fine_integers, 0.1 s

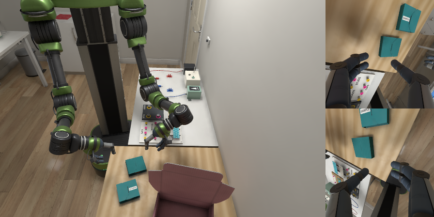R 596 1 882, -7 40 -91, 14 -90 -41, 50, tips 0 -34 146, 12 33 147, -12 33 147. L 593 229 880, 8 -40 -91, 13 -90 41, 50, tips 0 34 145, 12 -33 147, -12 -33 146. Base. Camera 1163 118 1692, -71 19 -68, 23 97 3
59587,84,88155,-27179,-2056,497,4962,0,-3372,14566,1152,3305,14699,-1152,3293,14692,59264,22901,88042,27167,2065,756,4993,0,3417,14549,1151,-3313,14696,-1152,-3261,14641,0,0,0

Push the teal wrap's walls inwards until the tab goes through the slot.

done
